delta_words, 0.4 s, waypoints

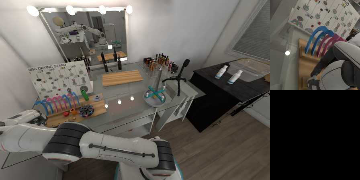R -609 580 264, 9 99 8, 6 -9 99, 0, tips 21 53 177, 23 81 179, 9 62 98, -14 57 87, -30 57 79. Base. Camera 631, 0 69 72, 100 0 0

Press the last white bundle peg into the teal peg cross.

R up 3t501507498i501493498m500501494r500502495l499502496 B500500500
